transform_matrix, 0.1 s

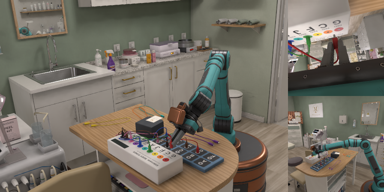R 983 294 134, 79 -8 -61, 10 100 0, 12. Base. Camera 1858 1048 740, -65 -69 -32, -71 70 -6
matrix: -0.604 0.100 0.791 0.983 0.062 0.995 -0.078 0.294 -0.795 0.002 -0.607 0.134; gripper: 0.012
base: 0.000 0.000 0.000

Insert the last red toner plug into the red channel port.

matrix: -0.584 0.083 0.808 0.989 0.052 0.997 -0.065 0.295 -0.810 0.004 -0.586 0.135; gripper: 0.000
